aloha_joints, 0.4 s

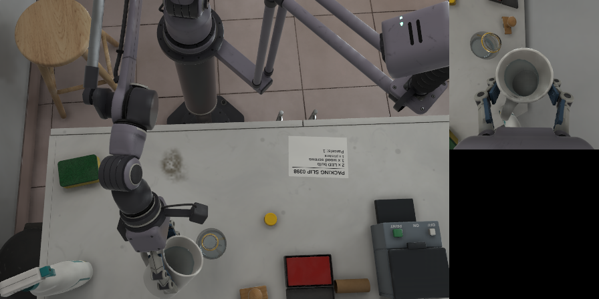R joints -35 13 110 21 59 74, 419 381 1056, 24 54 -81, 63 54 55, 76. Camera 346 442 1820, -19 -18 -97, -68 73 0
[-0.610, 0.225, 1.916, 0.361, 1.038, 1.294, 0.72]

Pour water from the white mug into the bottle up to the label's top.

[-0.645, 0.212, 1.938, 0.318, 0.983, 1.317, 0.62]
